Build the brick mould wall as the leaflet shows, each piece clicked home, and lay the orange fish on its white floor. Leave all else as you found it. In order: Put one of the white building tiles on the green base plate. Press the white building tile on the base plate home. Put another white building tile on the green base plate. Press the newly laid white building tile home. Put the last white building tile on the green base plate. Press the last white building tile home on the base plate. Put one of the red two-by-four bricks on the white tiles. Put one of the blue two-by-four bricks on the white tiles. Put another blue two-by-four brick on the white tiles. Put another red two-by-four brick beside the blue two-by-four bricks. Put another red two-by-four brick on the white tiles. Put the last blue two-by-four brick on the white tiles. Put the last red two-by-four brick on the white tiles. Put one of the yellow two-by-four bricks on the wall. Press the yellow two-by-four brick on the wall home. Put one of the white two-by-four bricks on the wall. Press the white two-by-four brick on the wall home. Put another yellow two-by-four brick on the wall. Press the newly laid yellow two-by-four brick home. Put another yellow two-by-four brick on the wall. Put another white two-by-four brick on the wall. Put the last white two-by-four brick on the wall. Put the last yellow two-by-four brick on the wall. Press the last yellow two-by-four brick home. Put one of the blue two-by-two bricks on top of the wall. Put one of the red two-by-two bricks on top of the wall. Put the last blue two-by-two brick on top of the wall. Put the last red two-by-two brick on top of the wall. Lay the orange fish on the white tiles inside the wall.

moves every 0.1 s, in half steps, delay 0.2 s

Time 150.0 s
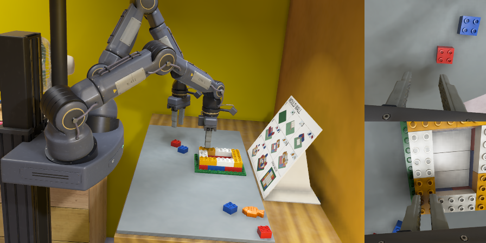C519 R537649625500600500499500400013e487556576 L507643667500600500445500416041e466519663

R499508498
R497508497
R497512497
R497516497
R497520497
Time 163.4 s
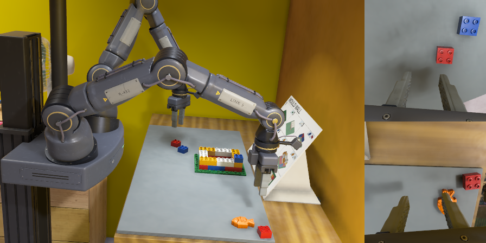C519 R570640521500600500510500401048e497553518 L507643667500600500445500416041e465519663

R503534426
R499554456500498500500
R499554479
R498542491
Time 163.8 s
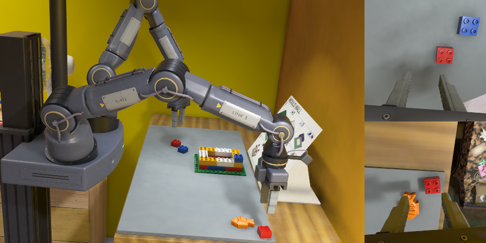C519 R572644501500600500513500401048e498560509 L507643667500600500445500416041e465519663

R498524499
hold
hold
hold
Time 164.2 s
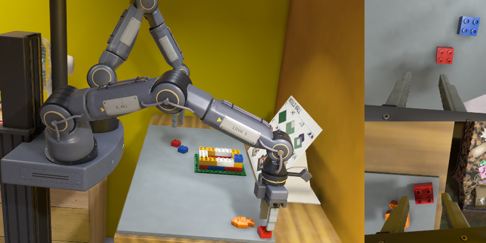C519 R572653498500600500513500401048e500566508 L507643667500600500445500416041e465519663

R498502499
R498504499
R496514501
R495524503
R496530501
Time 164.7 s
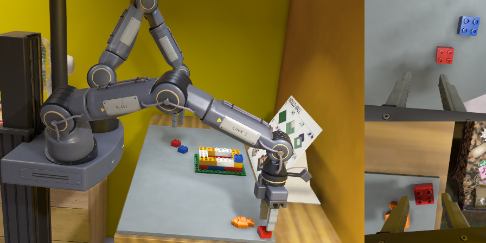C519 R572653498500600500513500401048e500566508 L507643667500600500445500416041e465519663

R498526499501500498470
R498518499
R498510499
R498504499
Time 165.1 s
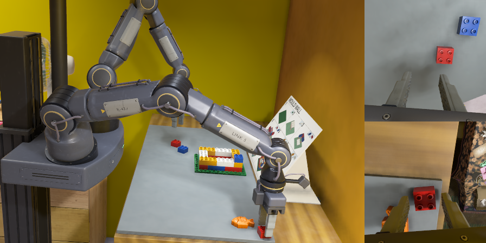C519 R571659499500600500513500401048e500568508 L507643667500600500445500416041e465519663

hold
hold
hold
hold
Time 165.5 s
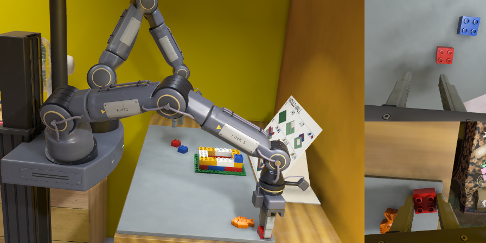C519 R571660499500600500513500401031e501569508 L507643667500600500445500416041e465519663

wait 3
R497502503
hold
R498500501
hold
hold
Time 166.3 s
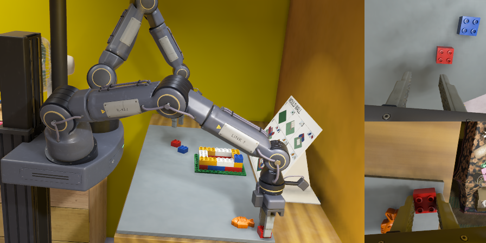C519 R571660499500600500513500401031e501569508 L507643667500600500445500416041e465519663

R498482501
R496460505
R491440516
R485436531500502500500
R478448556
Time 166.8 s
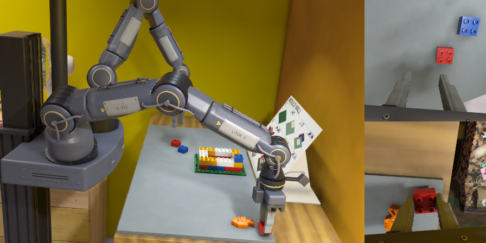C519 R571655499500600500513500401031e500566508 L507643667500600500445500416041e465519663

R471466577499502502500
R465484590499504502500
R462496595500504500500
R461500597500504500500
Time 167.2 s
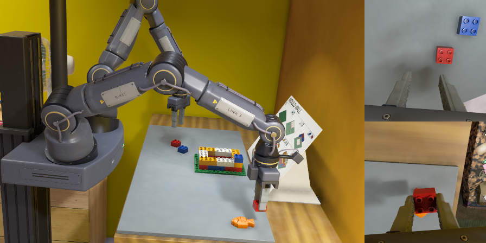C519 R567644511500600500512500401031e496553513 L507643667500600500445500416041e465519663

R461502597500504500500
R461502597500504500500
R462502595502504501500
R461500599502504501500e489480541
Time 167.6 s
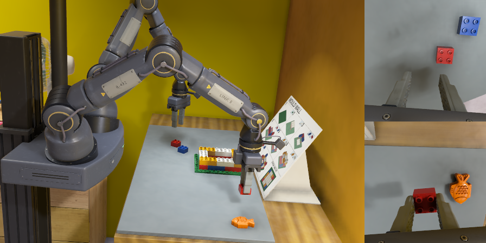C519 R559644532500600499509499400031e493544523 L507643667500600500445500416041e465519663

R462500595500504500500
R464500594500504500500
R462502595502504501500
R462502593502504501500
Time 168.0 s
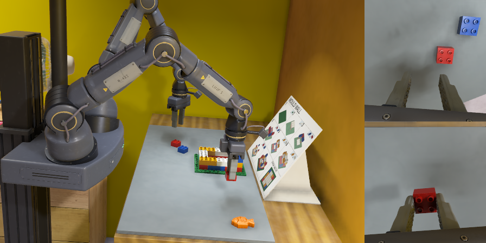C519 R551643554500600500506500400031e490540533 L507643667500600500445500416041e466519663

R461502597500504500500
R462502595500504500500
R462500595500504500500
R464502594502504501500
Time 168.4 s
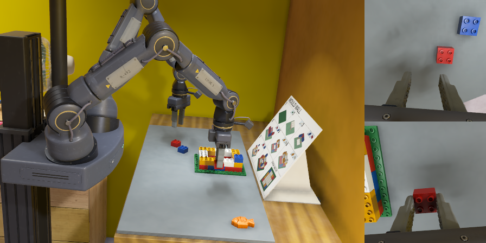C519 R543644575500600500502500400031e488538545 L507643667500600500445500416041e466519663

R467504584502504499500
R472510565 L499500498
R483512541500502500500
R491510518
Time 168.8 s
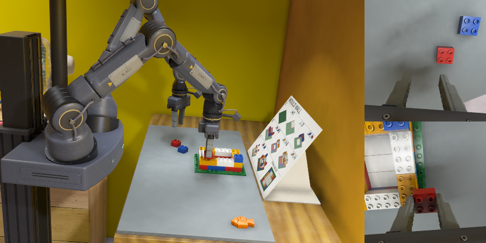C519 R535644596500600500499500400031e485539557 L507643667500600500445500416041e466519663

hold
hold
hold
hold
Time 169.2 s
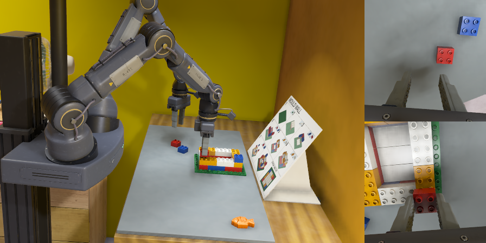C519 R533646602500600500498500400031e485541561 L507643667500600500445500416041e466519663

hold
hold
R499502498
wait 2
R499500498
hold
R499502498
R499506498
R497510497
R497510497
R499510498
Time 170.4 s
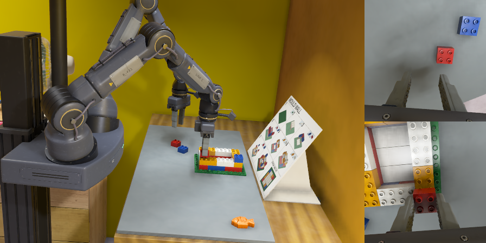C519 R533646601500600500498500400031e485541561 L507643667500600500445500416041e466519663

R498510499
R498510499
R499514498500498500500
R499518498
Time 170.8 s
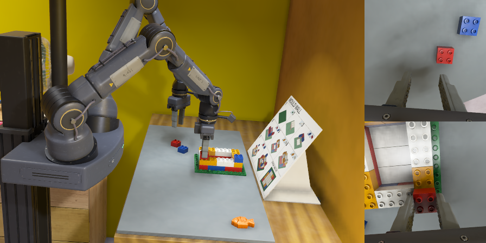C519 R533648601500600500498500400031e485542562 L507643667500600500445500416041e466519663

R499518498
R499518498
hold
R499518498500500500500
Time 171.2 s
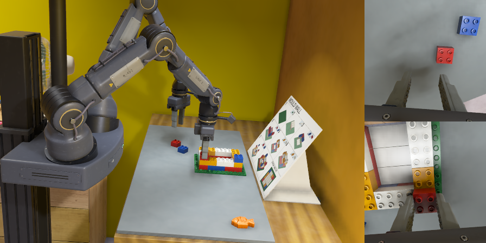C519 R533649601500600500499500400031e486542562 L507643667500600500445500416041e466519663

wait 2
R497510497
R497502497500500500510
R497500497
hold
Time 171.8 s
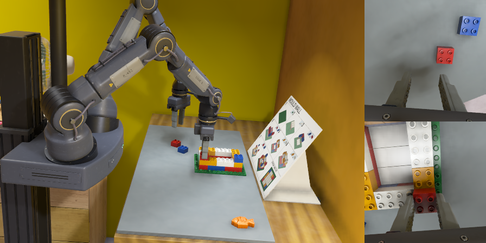C519 R533649601500600500499500400031e486542562 L507643667500600500445500416041e466519663

R498498499
hold
hold
hold
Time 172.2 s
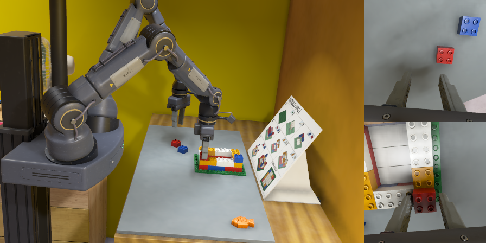C519 R533649601500600500499500400041e486542562 L507643667500600500445500416041e465519663

R499480498 L503504480500500500507
R500460494500498500540 L510510457
R510458470500486500500 L514514433
R524466442500470500500 L519518416
R536480421500460500500 L522522411
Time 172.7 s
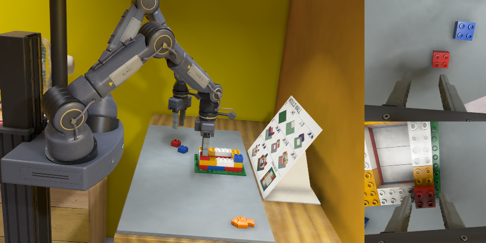C519 R533644601500600500500500400041e484540561 L508644663500600500445500416041e468519661

R542494408500452500500 L521528416
R542500406500450500500 L513532445
R543500402500448500500 L504534470
R543500402500448500500 L499522487
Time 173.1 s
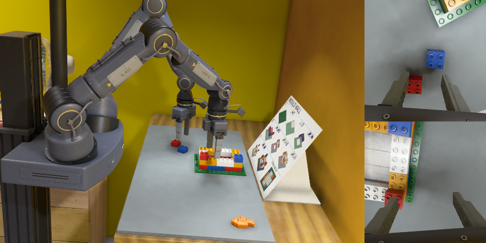C519 R541639585500600500528500404081e487537548 L513649645500600501445500416048e477522651

R544502400500448500500
R543502402500448500500
R543502402500448500500
R543502402501448498500
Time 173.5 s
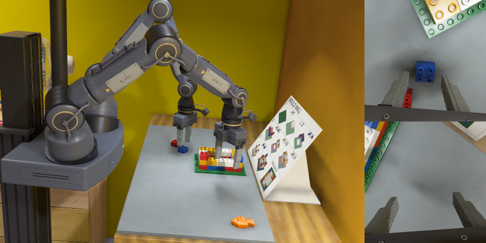C519 R551639564500600500563500422081e491540533 L514653641500600500445500416048e482524649

R543502402501448498500
R542506406498450499500
R541516412498454499500
R530540436500464500500
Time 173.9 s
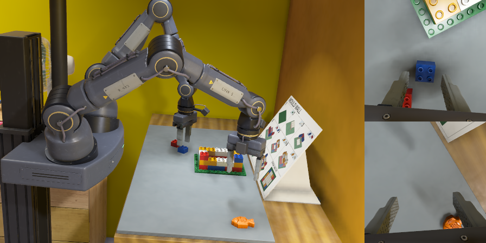C519 R561639542500600501588500453081e494546519 L514653641500600500445500416048e482524649

R514560464500480500500
R507560483501490498500
R502548494
R498526499
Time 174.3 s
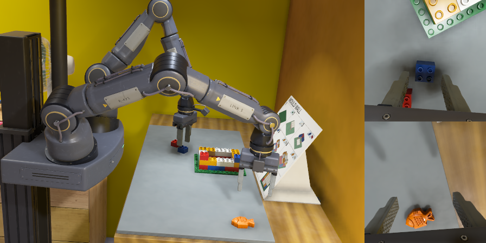C519 R568647528499600500597501477081e498557513 L514653641500600500445500416048e482524649

R498508499498500499500
hold
hold
hold
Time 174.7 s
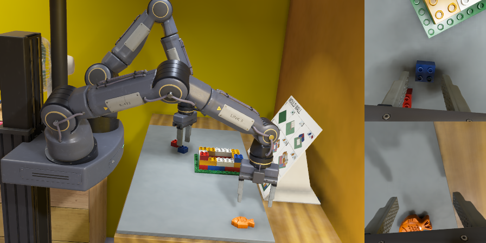C519 R568653527500600500598500479081e499560513 L514653641500600500445500416048e482524649

hold
R498500501
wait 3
L498514499
L500528500
L500530500
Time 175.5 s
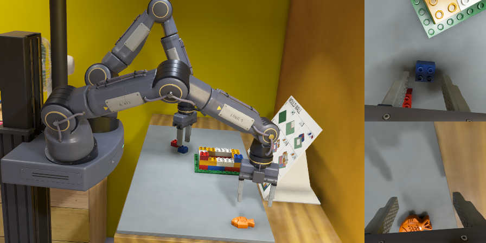C519 R568653527500600500598500479081e499560513 L514653641500600500445500416048e482524649

L498526501500500500470
L498518501
L498510499
hold
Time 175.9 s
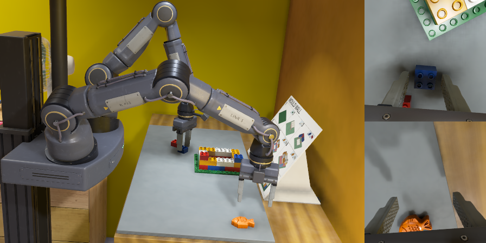C519 R568653527500600500598500479081e499560513 L514659641500600500445500416048e486528648

hold
hold
hold
hold
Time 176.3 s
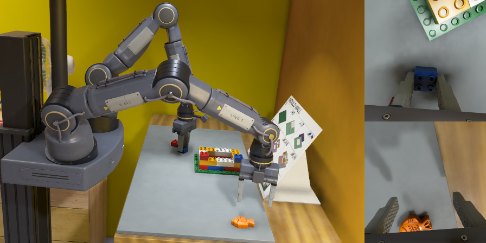C519 R568653527500600500598500479081e499560513 L514660641500600500445500416031e487529648

L500482500
L501462496500498500500
L509444490500490500500
L517438484500482500500
L530446475500474500500
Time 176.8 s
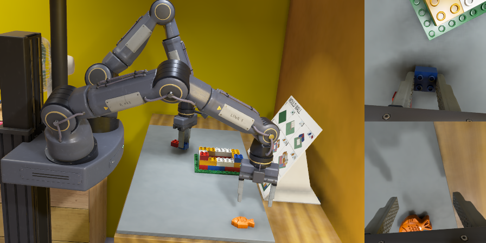C519 R568653527500600500598500479081e499560513 L514654641500600500447500415031e484526648

L538466467500468500500
L541484463500466500500
L541496463500466500500
L541502465498464499500
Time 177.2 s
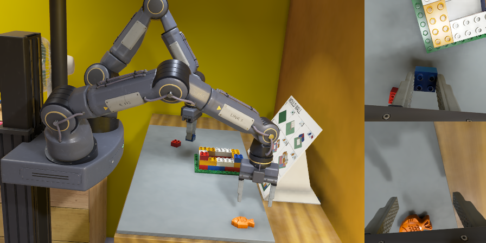C519 R568653527500600500598500479081e499560513 L522644635500600500465500406031e478521645

L541504465499466498500
L533510472501472498500
L522514479500478500500
R498502501 L511510489
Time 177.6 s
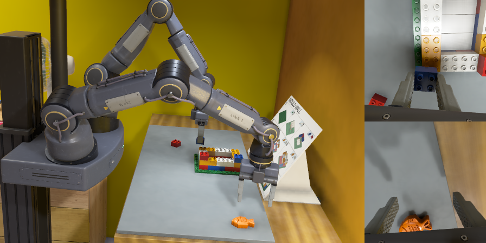C519 R568653527500600500598500479081e499560513 L531644627500600500490500400031e483524638

hold
hold
hold
hold
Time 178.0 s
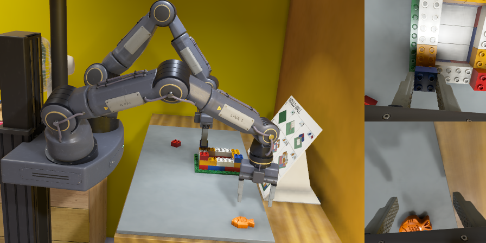C519 R568653527500600500598500479081e499560513 L533646625500600500498500400031e486526635

hold
L498506499
L498510499
L498510501
L498510501
L498510499
